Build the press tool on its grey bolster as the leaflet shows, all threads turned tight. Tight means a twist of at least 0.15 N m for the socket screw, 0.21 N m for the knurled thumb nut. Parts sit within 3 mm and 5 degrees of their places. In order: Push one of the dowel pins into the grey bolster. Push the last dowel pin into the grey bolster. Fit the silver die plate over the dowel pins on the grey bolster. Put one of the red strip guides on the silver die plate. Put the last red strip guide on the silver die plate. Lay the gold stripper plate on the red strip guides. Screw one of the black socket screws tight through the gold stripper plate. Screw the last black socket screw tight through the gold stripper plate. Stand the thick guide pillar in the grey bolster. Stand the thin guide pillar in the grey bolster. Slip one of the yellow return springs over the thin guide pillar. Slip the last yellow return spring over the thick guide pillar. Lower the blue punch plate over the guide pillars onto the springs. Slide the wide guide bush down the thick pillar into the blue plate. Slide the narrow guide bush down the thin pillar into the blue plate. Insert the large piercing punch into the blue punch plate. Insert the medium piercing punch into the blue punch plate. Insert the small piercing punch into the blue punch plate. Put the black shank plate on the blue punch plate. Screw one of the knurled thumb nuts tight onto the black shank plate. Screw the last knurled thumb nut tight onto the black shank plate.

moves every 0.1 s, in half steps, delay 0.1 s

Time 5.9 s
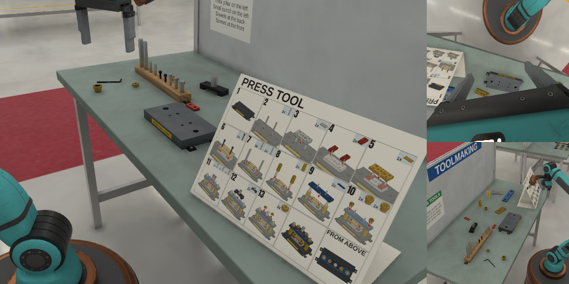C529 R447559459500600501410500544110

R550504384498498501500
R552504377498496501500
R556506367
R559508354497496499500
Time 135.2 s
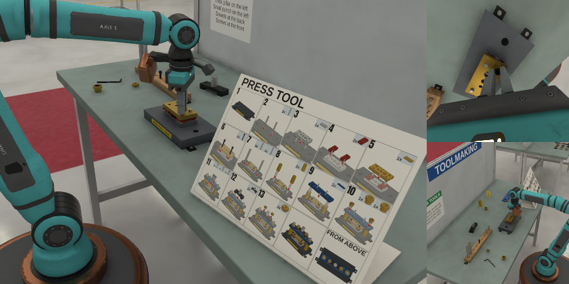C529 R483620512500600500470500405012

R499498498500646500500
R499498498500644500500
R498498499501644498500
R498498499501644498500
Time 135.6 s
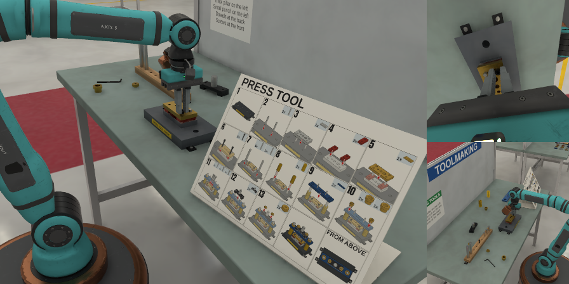C529 R483620512499600500410499456012

R499498498501646498500
R500498498500646498500
R500498498500644500500
R499498498500644500500
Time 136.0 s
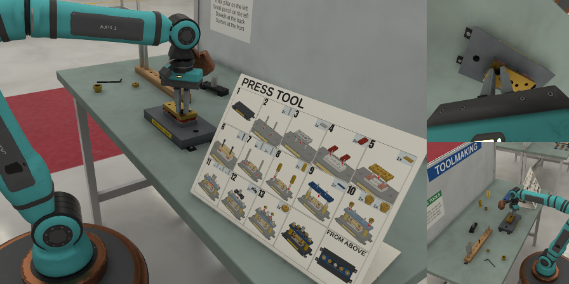C529 R483620512500600500406500534012

R499498498499644498500
R499498499499646499500
R500498497498646499500
R501498498498644499500
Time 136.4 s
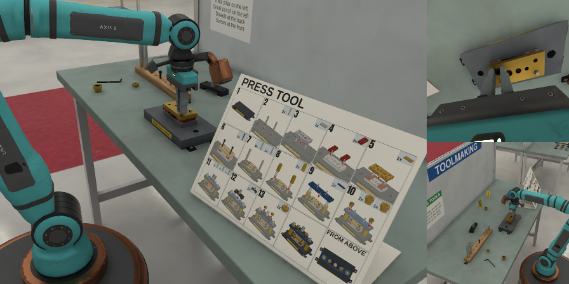C529 R483620512500600500459499591012

R500498498498644500500
R500498498498644500500
R500498498500644500500
R499498498500644500500
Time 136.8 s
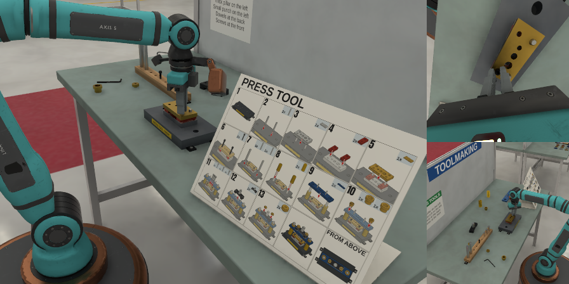C529 R483620512500600500537500593012

R501498497500646500500
R500498497500646500500
R499498497500646500500
R499498497500644500500
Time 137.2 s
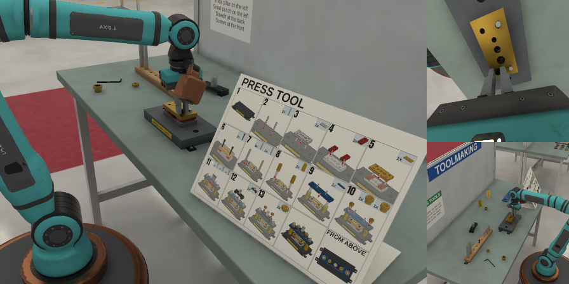C529 R483620512500600500593500537012

R498498498500644500500
R500498498500644500500
R500498498500644502500
R499498498501632502500
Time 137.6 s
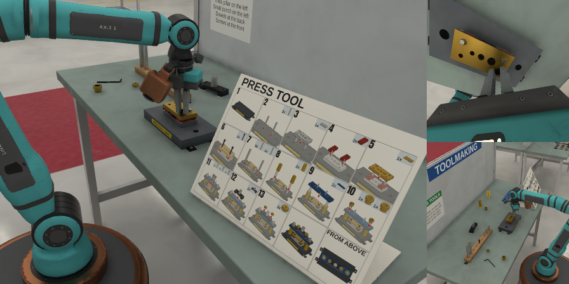C529 R483620512501600500591500459012

R499498498500592500500
R500498497500550500500
hold
R499498497
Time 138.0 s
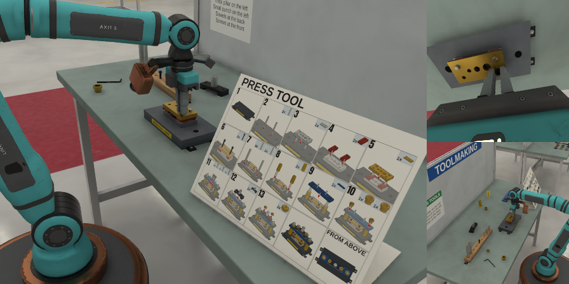C529 R483620512500600500554500416012

hold
hold
R499498497500498500510
R499498497500490500508
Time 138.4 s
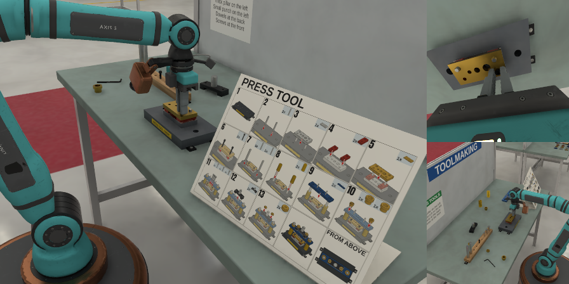C529 R483620512500600500552500414012

R499500497500452500500
R498500499500410500500
R498498499500378500500
R499498499500362500500
